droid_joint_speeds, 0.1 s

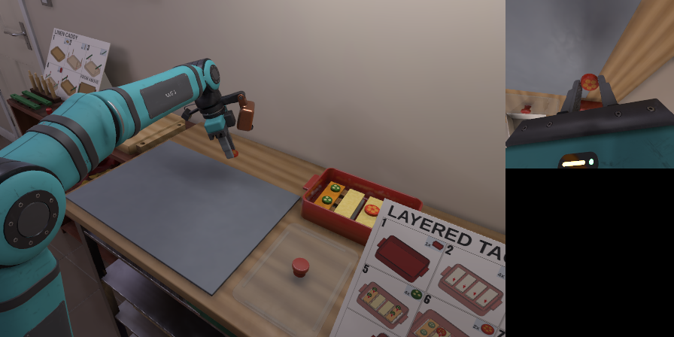R joints -37 4 93 -19 78 78, 627 338 117, 27 -21 -94, 61 80 0, 31. Camera 208 -360 620, 48 67 -57, 82 -56 3

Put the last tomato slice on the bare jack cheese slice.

[0.44, 0.02, -0.01, 0.04, -0.16, -0.42, 0.74]
